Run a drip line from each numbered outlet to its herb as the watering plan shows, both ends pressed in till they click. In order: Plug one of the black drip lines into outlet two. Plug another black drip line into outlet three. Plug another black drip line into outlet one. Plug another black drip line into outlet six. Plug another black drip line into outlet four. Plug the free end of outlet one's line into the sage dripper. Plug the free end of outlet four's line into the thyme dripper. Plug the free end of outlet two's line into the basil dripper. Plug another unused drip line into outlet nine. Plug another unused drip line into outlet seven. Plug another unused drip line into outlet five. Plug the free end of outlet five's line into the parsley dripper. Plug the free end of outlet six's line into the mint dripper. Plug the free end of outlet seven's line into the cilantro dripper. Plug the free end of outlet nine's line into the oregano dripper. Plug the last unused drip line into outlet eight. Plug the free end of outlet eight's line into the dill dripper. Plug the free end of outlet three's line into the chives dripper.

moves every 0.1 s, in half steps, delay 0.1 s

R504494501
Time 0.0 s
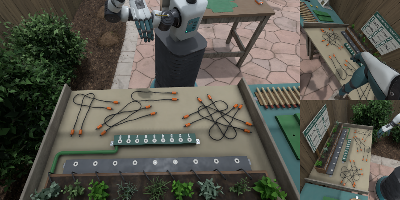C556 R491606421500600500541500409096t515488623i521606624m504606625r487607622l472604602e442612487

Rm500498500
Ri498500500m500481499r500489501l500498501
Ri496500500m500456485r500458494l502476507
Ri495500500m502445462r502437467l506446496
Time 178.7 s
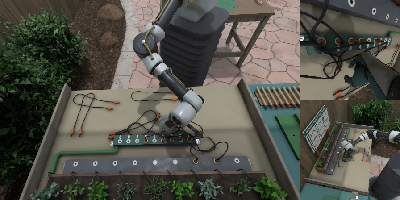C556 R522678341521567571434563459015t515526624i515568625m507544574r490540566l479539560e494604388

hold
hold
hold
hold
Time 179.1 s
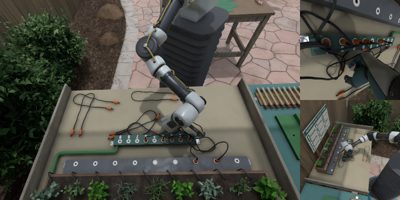C556 R524680342521568571434563459015t515526624i515568625m507544574r490540566l479539560e496607389

hold
hold
R506504501500502500500
R512512502
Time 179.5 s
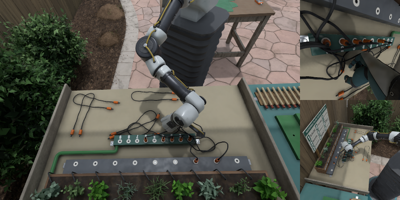C556 R524680342521568571434563459015t515526624i515568625m507544574r490540566l479539560e496607389

R518518504502504500500
R520518502t500503500i500495500
R518516502502502500500
R514510503502502500500i500496500
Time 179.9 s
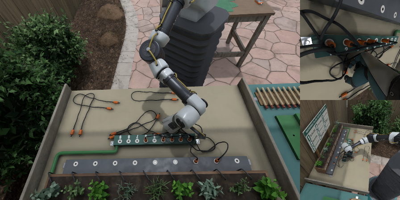C556 R526683341522567571433563461013t515527624i515567625m507544574r490540566l479539560e500612390

R509506504t500503501i500497501
R505504503
Rt500504500i500499501
Rt500506500i500497501
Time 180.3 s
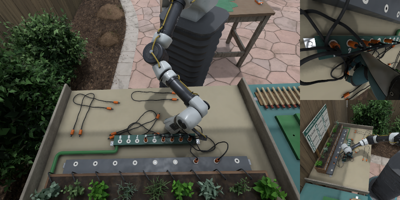C556 R528685341522567571432563462005t515530625i516557625m507544574r490540566l479539560e503615390

Rt500504500i500497501
Rt501506498i501498499r500500499
Rt501513497i501492497m500500497r500500497l500500498
Rt501514497i501491497l501500497
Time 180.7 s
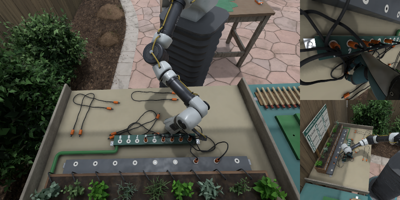C556 R528685341522567571432563462002t514532625i516555626m507544574r490540566l479539560e503615390

Rt501513497m500500497r500500497
R502496502m500500497r500500497l501501497
Rt502507498i501496499m500500497r500500497
Rm500500497r500500497l500500498
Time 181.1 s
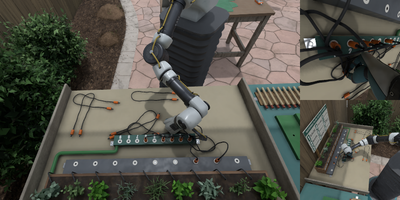C556 R528685341523566571432563462000t514539624i517550624m507544571r490540562l479540556e503615390

Rm500500497l500500498
Ri501496498m500500497r500501498
Rl500501499
hold
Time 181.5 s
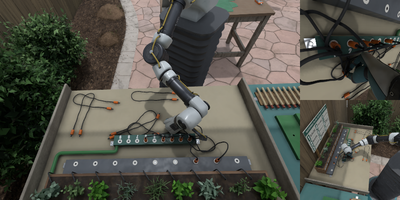C556 R528685341523566571432563462000t514539624i517550625m507544567r490540559l479540554e503615390

Ri500496499r499501499
hold
Ri500496499
R502498502t501500499i499502500m500500503r500500502l500500502
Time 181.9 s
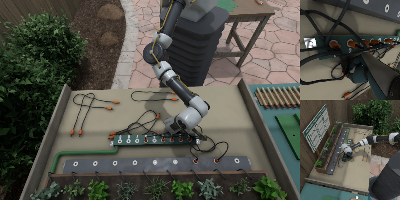C556 R528685341523566571432563462000t514539624i517550625m507544566r490541558l479541553e503615390

R501500504502500500500t501493500i499511500m499500506r500498504l501499504
R503502503505502503500t501490501i498514501m499500506r500499506l500500504
R505502503507504504500t501490501i498514501m500500502l500500502
R508502502509506504500t500493500i498513501m500500502r500501503l500500502
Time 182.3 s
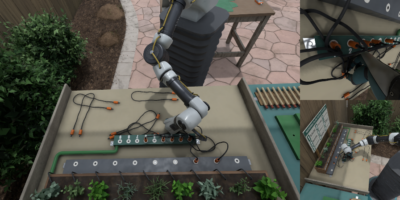C556 R528685342523565572432563464001t515533624i516555624m506544571r490540562l479540557e505616390

R508504502512506502500t500506500i499502502m500500503r500500502l501498502
R508506502512506502500t500507500i499502502
R510506502510504502500
Rt501506500i500499501
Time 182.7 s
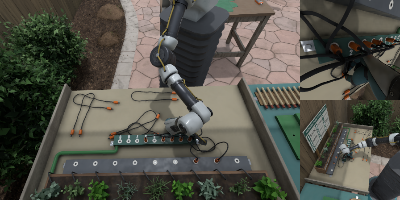C556 R528685341524561576429564471002t514533625i516556624m506544574r490540566l479539559e512619388

R509506506502500498500t501505500i500498501
Rt500505500i500498501
Rt500506500i500497501
Rt500506500i500497500
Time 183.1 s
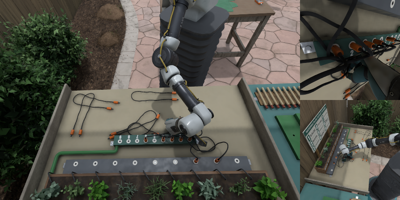C556 R529685341524561576427563473000t514538625i516553625m506544574r490540566l479539559e514619388

Rt501507499i501496499
R505502503t501507499i501496499
Rt501506498
Rt502510496i501493497m500500497r500501498l500501498
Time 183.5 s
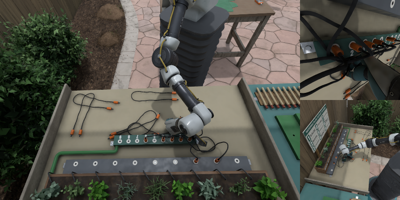C556 R529685341524561576427563473000t514540626i517551625m506544575r490540566l479539559e514619388

Rt502512496i502491497r500500497l501500497
R502498500500500500500t502512496m500500497
Rm500500497r500500497l501500498
Rm500500497r500500497l500500498
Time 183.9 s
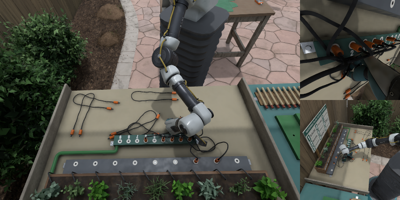C556 R529685341524561575427563472000t514541625i518550625m506544572r490540563l479539557e513619388

Rt502513496i501491496m500500497l500500498
Rm500500497r500500497l500500498
R502496502500500500500m500500497l500501498
Rm500500497r500501497l500501498
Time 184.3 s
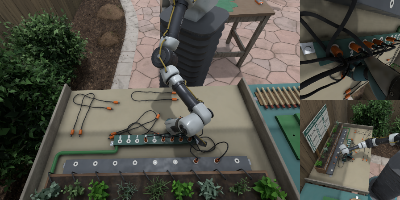C556 R529685341524561575427563473000t514541625i518550625m506544568r490540560l479539554e513619388

Ri500490497m500500497l500501498
Rm500500497r500501498
Rm500501498l500501499
Rr500501499l500501499
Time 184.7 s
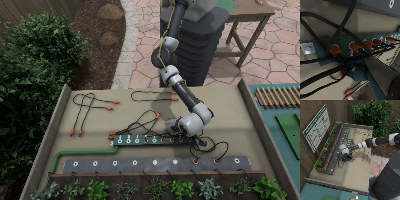C556 R529685341525561575427563473000t514542625i517551626m506544564r490541557l479541552e513619389

hold
Rr499501499
Rt502511497i502490497
R503498505502498498500t502503499i501498499m500499503r500500502l500499501
R505500505505498497500t502490500i499514502m500498507r500499506l501498506
R505500505t502483499i498520500m500499507r500499505l501498505
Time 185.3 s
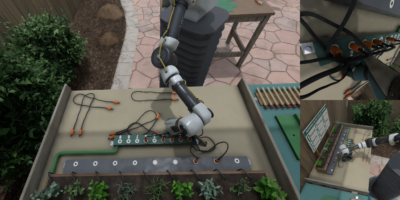C556 R529685341524561576427563473000t514541625i517550625m506545564r490542557l478541551e513619388

Rt501483499i498522499m500500506r500499507
Rt500489499i498525498m500500505l500500502
Ri498524499m500500502r500499503
Ri497525501m500500502r500500502l500500502
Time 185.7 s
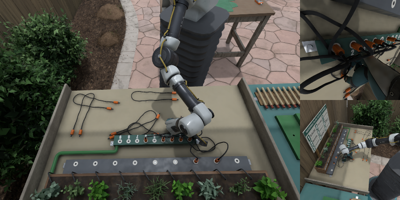C556 R530685342524560576428564473012t515524624i517558622m506544572r490540564l479539556e514619388

Ri497526502r500500501l500500502
Ri498526503
Ri498527503
R495506503i498529503
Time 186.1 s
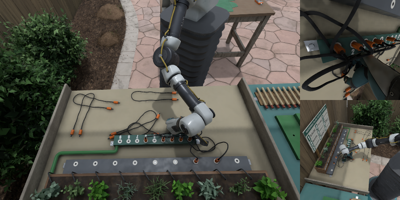C556 R530684342524560576428564473015t515523624i516563621m506544574r490540566l478539559e514619388

R493506503i498530503
R489502502i498531503
R487500503i498532503
R483494503i499532502
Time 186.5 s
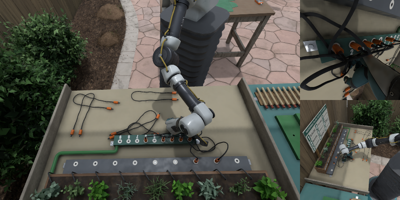C556 R529683341524560576428564473017t515523624i515567623m506544574r490540566l478539559e514619388

R483490504i499531500
R483490504i500528499
R485490503i500525499
R491494504i500520499
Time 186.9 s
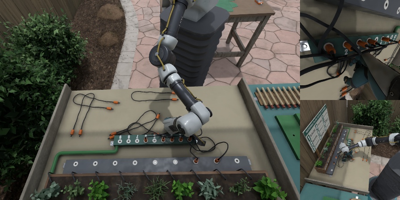C556 R526681341524559577428564473024t515523624i514580626m506544574r490540566l478539559e510616387

Ri500515499
R499500504i500511500
Ri500508500
Ri500506500
Ri501504500
Ri501502500
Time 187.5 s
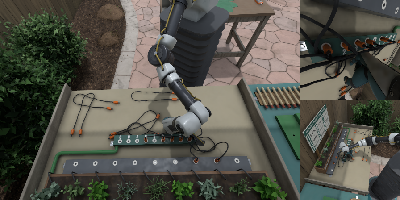C556 R525681341524559577428564473025t515523624i514582626m506544574r490540566l478539559e509615387

Ri501500500
Ri501498500
Ri501496500
Ri500495500
Ri500495500
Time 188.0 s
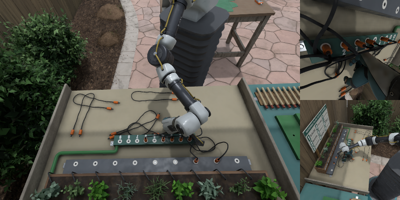C556 R525681341524559577428564473023t515523624i515578626m506544574r490540566l478539559e509615388

Ri500494499
Ri500495499
R500490502t500503500i500492499
R500476502
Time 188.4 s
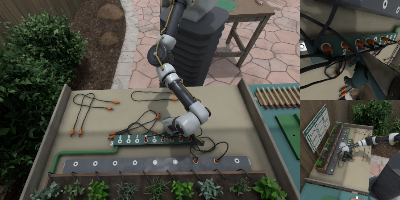C556 R525681341525559577428564473020t515523624i515572626m506544574r490540566l478539559e508615388

R501460504t500503500
R506448509497500505500t500501500
R511444515489502514500t500499500
R518450522478504526500t500501500i500498500
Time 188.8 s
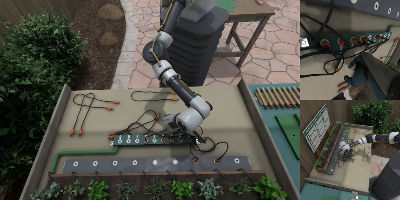C556 R526674342523561576427562472015t515526624i515567625m506544574r490540566l478539559e503611387

R525460526469506532500t500500501i500499500
R530474525460510532500t500502500i500498500
R529484518453512527500i500501500
R524494511448514522500
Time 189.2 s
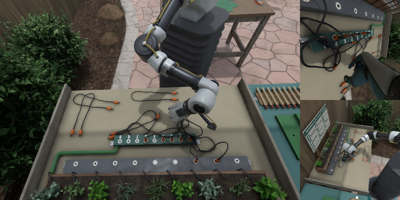C556 R530668345511581557414537464013t515526625i515566625m506544574r490540566l478539559e494604388

R521500508445516517500
R516504510446518513500
R514504511445518509500
R512502513444520504500
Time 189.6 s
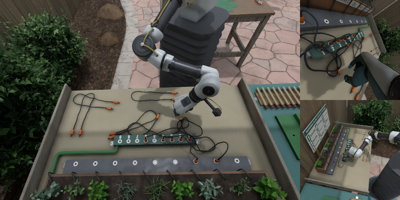C556 R533669346506597522407514465013t515527624i515567625m506544574r490540566l478539559e491608394

R509502516445522501500
R506500520445524499500
R504502521447528497500
R503502523449532497500
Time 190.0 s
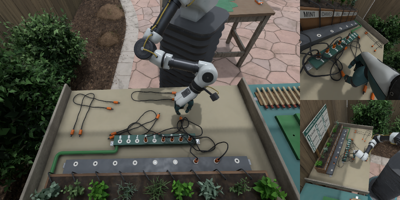C556 R535669347507598483403503477013t515527624i515567625m506544574r490540566l478539559e491620407

R505506526451534498500
R505510526457532499500
R506520522463530500500
R505532515471522500500
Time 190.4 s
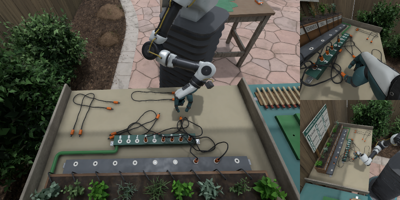C556 R535671351501588453400501499013t515527624i515567625m506544574r490540566l478539559e499634425

R506540509481514502500
R503538505491508502500
R502528502
R502512500
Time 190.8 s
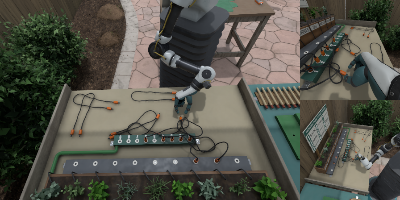C556 R535678352495582443400500509013t515527624i515567625m506544574r490540566l478539559e508640434

R502502500
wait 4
R504498499
R506498499
hold
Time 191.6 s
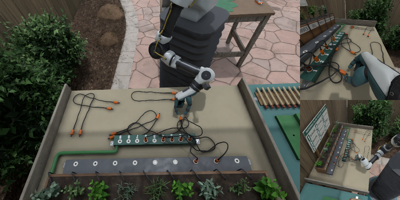C556 R535679352495582443400500509013t515527624i515567625m506544574r490540566l478539559e508641435

hold
R502498500
hold
R502500500
R498506500500498500500
R496514499
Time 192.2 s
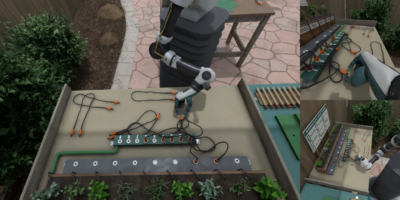C556 R535680352495582443400500509013t515527624i515567625m506544574r490540566l478539559e509641435

R498520498500498500500
R501522494
R502518490
R501514488
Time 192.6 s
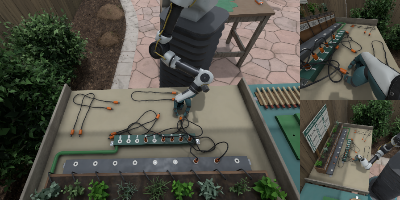C556 R535684351496582443400501507013t515527624i515567625m506544574r490540566l478539559e509641435

R501508486
R501504488
hold
Ri499500500
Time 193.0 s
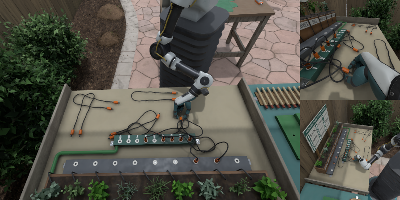C556 R534686349496582443400501507012t516528624i516567625m506544574r490540566l478539559e510641433

Rt499501500i499499500
Rt500503500i500496500
R502502498
Rt499504500i500496500
Rt499503500i500495500
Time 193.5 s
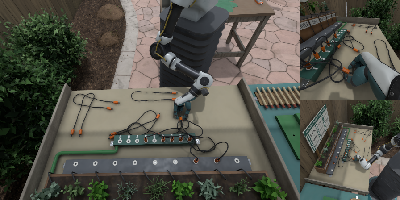C556 R534686349496582443400501507010t516529624i515565625m506544574r490540566l478539559e510641433

Rt499503500i500495500
Rt499504500i500494500
Rt499504500i500494500
Rt500504500i501493500
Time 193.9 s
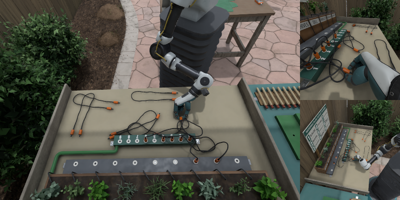C556 R534686348496582443400500507005t515532624i516561626m506544574r490540566l478539559e510641433

Rt500502499i501495498
Rt500506498i501492497m500500498r500500498l501500499
Rt500508497i501489496m500500497r500500497l501500497
Ri501490497m500500497
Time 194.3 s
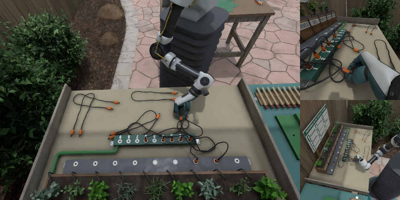C556 R534686348496582443400500507003t516533624i516559626m506544574r490540566l478539559e510641433

Rt500508498m500500497r500500497
Rm500500497r500500497l501500498
Rm500500497l501501498
Rm500500497r500500497l500501498
hold
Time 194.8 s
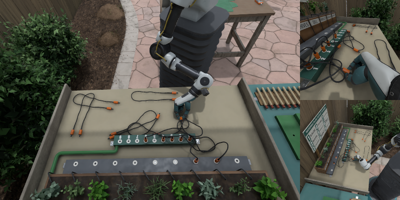C556 R534686348496582443400500507003t515534624i516559626m506544569r490540561l479540555e510641433

Rm500500497r500501497l500500498
hold
Rm500500497r500501498l500501498
hold
R502502500t500510497i502488496m500501498r499501499
R502500500t500511497l500501499
R502498502m500501499r500501499
R503496507r500501499
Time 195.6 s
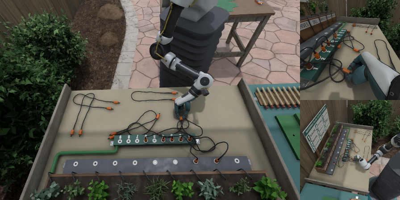C556 R534686348496582443400501507003t515534624i516559626m506545563r490541557l478542551e510641433

R501496515
R502494527500498500500t500507498i501492497r500501499
R502494537t500505499i501494498m500499501r500500501l500499501
R506494546500496500500m500499502r500500502l501499502
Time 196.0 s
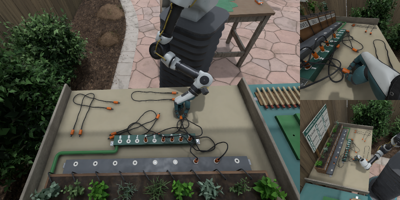C556 R534685351497582443400501507003t515534624i516558626m507545563r490542556l478542551e509641435

R514496548500496500500m500499503
R527496545500494500500t501506498r500500502l501499502
R537498538
R546500532500494500500
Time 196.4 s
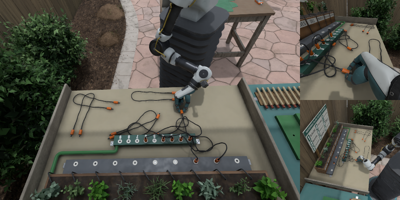C556 R537685360499582443400501504003t515533625i516559626m507544566r490542558l479541553e510642444

R552500525500494500500
R549502519500494500500
R542502513500496500500
R531502509
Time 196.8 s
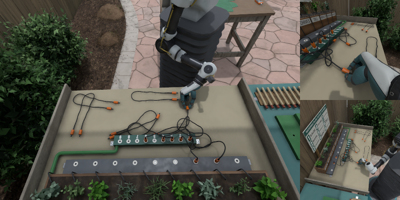C556 R546685365501582443400501500003t516533624i516559626m507544566r490542559l479540554e519645452

R521500507498498500500t499504499i500496499
Rt500501500i500499500
R503498503500498500500t500498500i500501500
Rt500496500i500503500
